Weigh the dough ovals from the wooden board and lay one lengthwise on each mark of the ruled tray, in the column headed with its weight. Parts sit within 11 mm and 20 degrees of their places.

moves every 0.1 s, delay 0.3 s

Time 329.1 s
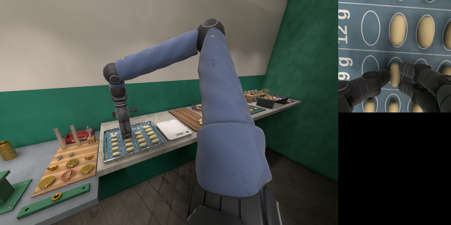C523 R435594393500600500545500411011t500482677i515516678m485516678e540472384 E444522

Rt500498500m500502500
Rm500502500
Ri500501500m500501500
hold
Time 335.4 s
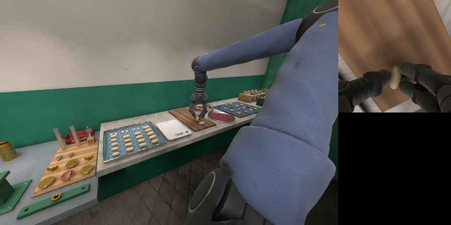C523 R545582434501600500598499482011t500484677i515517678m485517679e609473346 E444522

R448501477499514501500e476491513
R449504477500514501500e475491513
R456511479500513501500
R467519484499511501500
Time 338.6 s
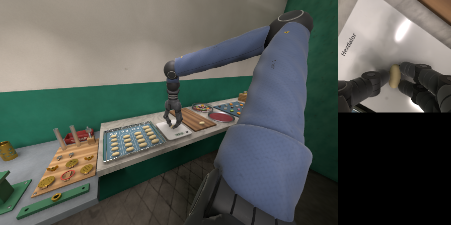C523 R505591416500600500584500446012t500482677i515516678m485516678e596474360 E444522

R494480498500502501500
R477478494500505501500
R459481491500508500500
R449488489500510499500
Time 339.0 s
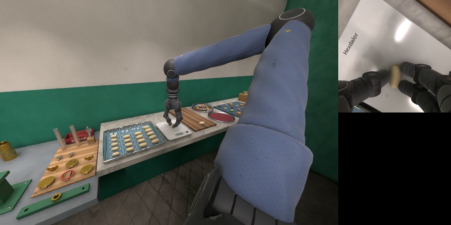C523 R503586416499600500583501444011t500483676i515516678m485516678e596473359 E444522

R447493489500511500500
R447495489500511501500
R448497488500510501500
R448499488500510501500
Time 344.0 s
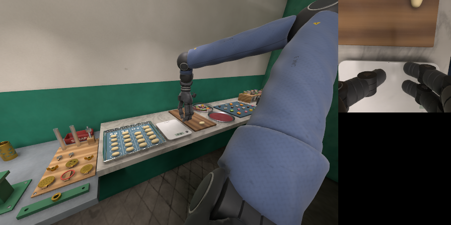C523 R529580423499600500541500409024t500476677i515522678m485522679e609472345 E444522

R542507509500501499500
R531508506
R516505503
R505501500
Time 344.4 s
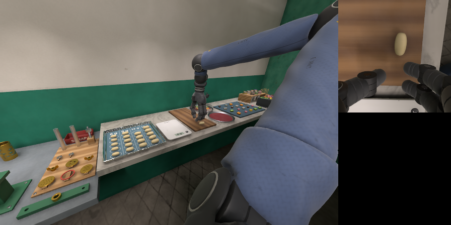C523 R551583427499600500540500408024t500476677i515522678m485522679e616473338 E444522

hold
hold
hold
hold
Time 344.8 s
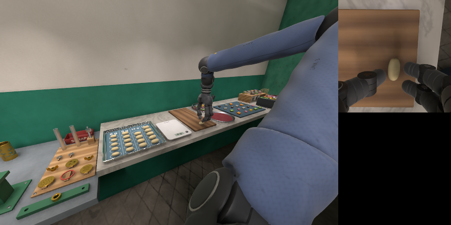C523 R557585429499600500540500408024t500476677i515522678m485522679e617474337 E444522

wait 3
R499502500500501500500
R498507500500502500500
R499511500
R500512499500501500500
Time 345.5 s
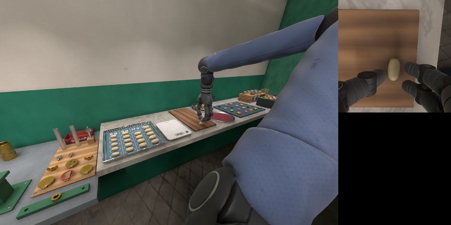C523 R557586429500600500539500408024t500476677i515522678m485522679e617474337 E444522

R500509499
R499505499
R499502499
R500500499
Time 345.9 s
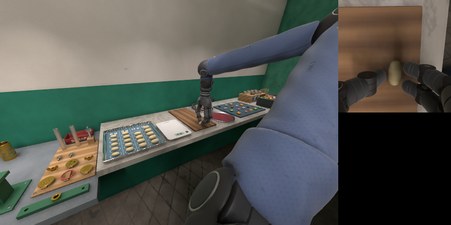C523 R557591429500600500538500407024t500476677i515522678m485522679e617476339 E444522

hold
hold
Rt500505500i500495500m500495500
Rt500506500i500494500m500494500
Rm500494500
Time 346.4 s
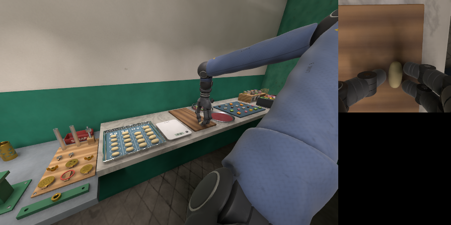C523 R557592429500600500538500407024t500476677i515522678m485522679e618477340 E444522

Rt500506500i500494500m500494500
Rt500503499i500498499m500498499
Rt500504498i500497498m500497498
R500497499i500497498
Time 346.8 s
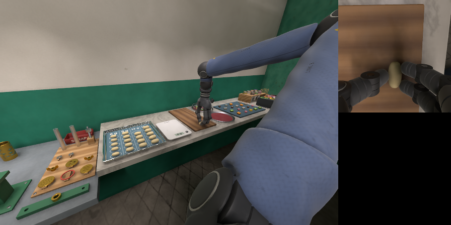C523 R557591429500600500538500407015t500480678i515518679m485517679e618477340 E444522

R498488498
R494479497
R478476493500499500500
R460479490
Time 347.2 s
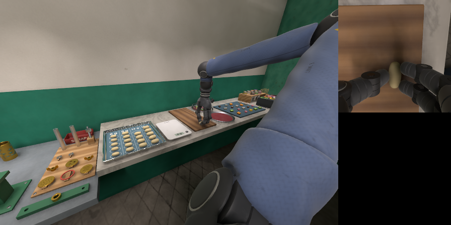C523 R556589429500600500538500407014t500481677i515517678m485517678e617476339 E444522

R449485488500499500500
R447490487500499500500
R447494486500499500500
R447497486
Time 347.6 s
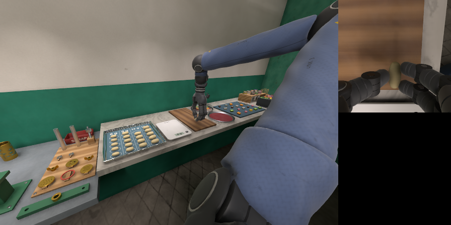C523 R542581426500600500539500408014t500481677i515517678m485517678e612472342 E444522

R447500486500499501500
R448504486500498501500
R456512488
R467519491
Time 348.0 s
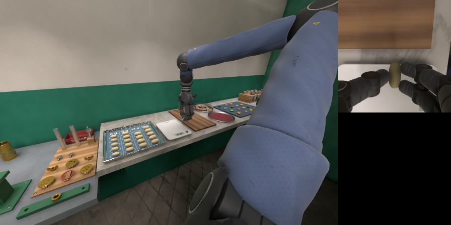C523 R519580420501600500540500408014t500481676i515517678m485517678e603471351 E444522

R483520495
R495515498
R500507499
R500501498
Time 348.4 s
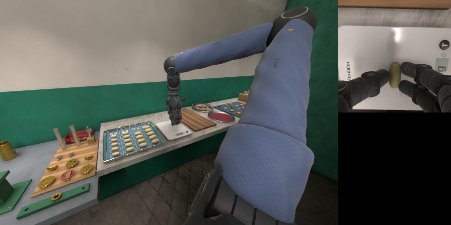C523 R505589417501600500541500409014t500481676i515517678m485517678e596474360 E444522

hold
hold
hold
hold
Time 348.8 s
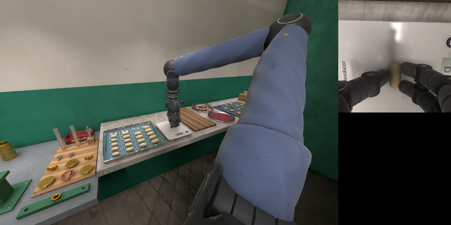C523 R505590417500600500541500409014t500481676i515517678m485517678e597476361 E444522

R501499499
hold
R501498499
hold
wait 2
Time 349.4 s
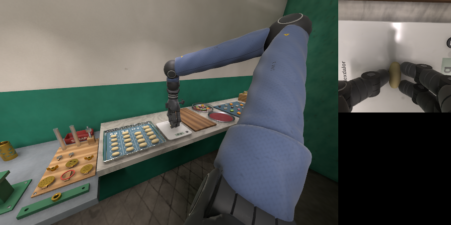C523 R505590417500600500541500409014t500481676i515517678m485517678e597476361 E444522

Rt500502500i500499500m500499500
Rt500501500i500499500m500499500
Rt500498500i500502500m500502500
Rt500497500i500503500m500503500
Rt500496500i500504500m500504500
hold
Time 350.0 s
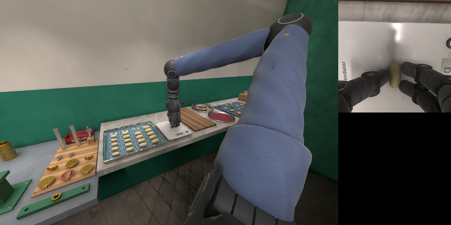C523 R505590417500600500541500409015t500480677i515518678m485518678e597476361 E444522

hold
Ri500501500m500501500
Rm500501500
hold
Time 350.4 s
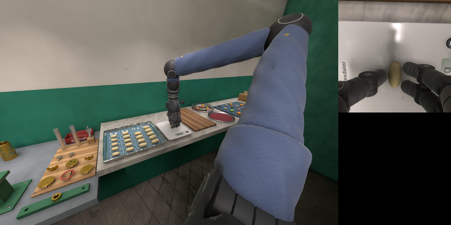C523 R505590417500600500541500409022t500477677i515521678m485521678e597476361 E444522

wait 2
Rt500506500i500494500m500495500
R500499498
Rt500506500i500494500m500495500
Rt500501500i500499500m500494500
Rt500503499i500497499m500498499
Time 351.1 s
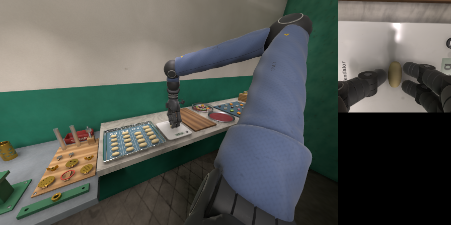C523 R505590417500600500541500409019t500479677i515520678m485520678e597476361 E444522

Rt500505498m500498499
R500494499i500496499
R499485499t500506498i500496499m500497499
R488479497500499500500m500496499
